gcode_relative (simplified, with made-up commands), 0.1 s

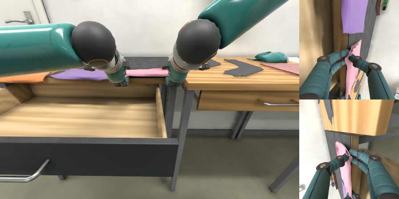R 620 -78 811, 86 2 -51, -51 -2 -86, 0, tips 0 -7 144, 12 8 145, -12 9 146. L 622 97 811, 87 0 -50, 50 0 87, 0, tips 0 6 143, 12 -6 145, -12 -6 145. Base. Head 0 29. Camera 188 0 944, 88 0 -48, 0 -100 0

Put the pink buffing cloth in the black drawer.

T1 G91 G1 X-1.7 Y-0.1 Z7.3 A0.5 B0.8 C-0.2 S0.0
T1 M100 (thumb) 0.0 1.5 -0.5
T1 M100 (index) 0.0 -1.6 -1.5
T1 M100 (middle) 0.0 -1.4 -0.4
T2 G91 G1 X-1.3 Y-1.3 Z6.8 A0.5 B0.9 C0.2 S0.0
